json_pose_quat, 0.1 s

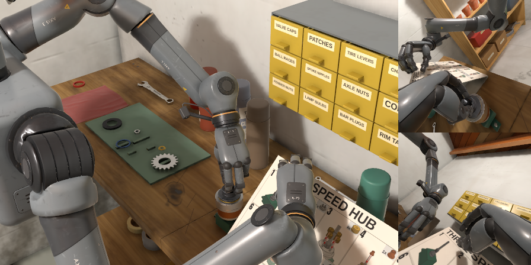R 472 -359 1131, 62 55 -56, 40 39 83, 12, tips 17 32 124, 25 61 124, 6 61 124, -14 61 121. L 449 -196 1031, 0 0 -100, 36 93 0, 18, tips 18 -30 123, 25 -62 123, 6 -67 125, -13 -42 57. Base. Camera -139 -918 1780, 48 69 -54, 80 -60 -5
{"right": {"position": [0.472, -0.359, 1.131], "rotation": [0.196, 0.351, 0.810, 0.427], "gripper": 0.012, "thumb": [0.017, 0.032, 0.124], "index": [0.025, 0.061, 0.124], "middle": [0.006, 0.061, 0.124], "ring": [-0.014, 0.061, 0.121]}, "left": {"position": [0.449, -0.196, 1.031], "rotation": [0.001, 0.182, 0.983, -0.001], "gripper": 0.018, "thumb": [0.018, -0.030, 0.123], "index": [0.025, -0.062, 0.123], "middle": [0.006, -0.067, 0.125], "ring": [-0.013, -0.042, 0.057]}, "base": [0.000, 0.000, 0.000]}

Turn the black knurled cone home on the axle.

{"right": {"thumb": [0.017, 0.032, 0.123], "index": [0.025, 0.061, 0.125], "middle": [0.006, 0.061, 0.125]}, "left": {"position": [0.448, -0.196, 1.031], "rotation": [0.002, -0.057, 0.998, -0.005], "gripper": 0.019, "index": [0.025, -0.063, 0.124], "ring": [-0.014, -0.041, 0.056]}}
